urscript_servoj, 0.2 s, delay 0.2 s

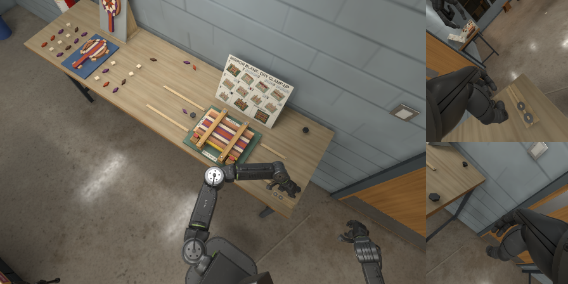R joints 88 69 -73 114 70 -78 46, 523 -291 231, -1 0 -100, 100 0 -1, 27, tips 12 20 104, 20 59 105, 5 59 105, -8 34 56, -18 33 50. L joints 84 25 -87 79 109 -61 -43, 546 -2 122, 0 0 -100, 0 100 0, 14, tips 14 -21 90, 14 -58 91, 5 -37 63, -8 -34 56, -18 -33 50. Torso joints 731. Base. Camera 137 158 1355, 32 23 -92, 57 -82 0
servoj([1.5440, 1.1973, -1.2791, 1.9942, 1.2161, -1.3637, 0.7990]) # right
rq_move(170) # right
set_thumb([0.012, 0.020, 0.104]) # right
set_index([0.020, 0.059, 0.105]) # right
set_middle([0.005, 0.059, 0.105]) # right
set_ring([-0.008, 0.034, 0.056]) # right
set_little([-0.018, 0.033, 0.050]) # right
servoj([1.4719, 0.4352, -1.5146, 1.3727, 1.9001, -1.0613, -0.7453]) # left
rq_move(212) # left
set_thumb([0.014, -0.021, 0.090]) # left
set_index([0.014, -0.058, 0.091]) # left
set_middle([0.005, -0.037, 0.063]) # left
set_ring([-0.008, -0.034, 0.056]) # left
set_little([-0.018, -0.033, 0.050]) # left
set_torso([0.731])
set_base([0.000, 0.000, 0.0000])

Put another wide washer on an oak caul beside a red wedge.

servoj([1.5440, 1.1962, -1.2793, 1.9933, 1.2158, -1.3638, 0.7988]) # right
rq_move(171) # right
set_thumb([0.013, 0.020, 0.104]) # right
servoj([1.3985, 0.4126, -1.5292, 1.3362, 1.8640, -1.0111, -0.7851]) # left
set_thumb([0.014, -0.022, 0.090]) # left
set_middle([0.005, -0.037, 0.062]) # left
set_ring([-0.008, -0.034, 0.055]) # left
set_little([-0.018, -0.033, 0.049]) # left
